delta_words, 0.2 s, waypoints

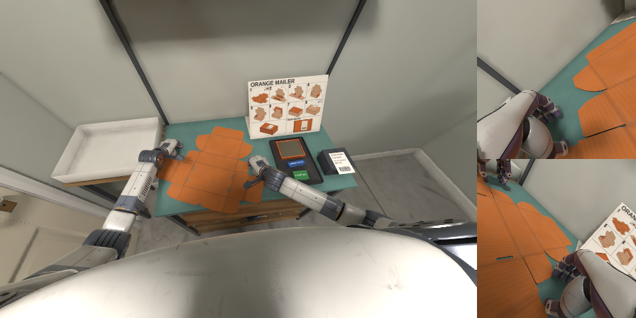R 69 695 385, -8 97 23, -34 -24 91, 40, tips 15 20 124, 21 74 126, 4 74 126, -12 75 122, -27 77 109. L -321 696 489, 1 97 24, -6 24 -97, 39, tips 15 -20 124, 21 -74 126, 4 -74 126, -12 -75 122, -27 -77 109. Base. Head -9 57. Camera 1567, 0 84 54, 100 0 0

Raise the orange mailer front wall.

R left 1 down 2 near 7 tipaway 0 open 3t501496500i500500500m500500500r500500500l500500500 L left 3 down 2 near 32 tipaway 0 open 4t500504500i500500500m500500500r500500500l500500500 B500500500 E500500
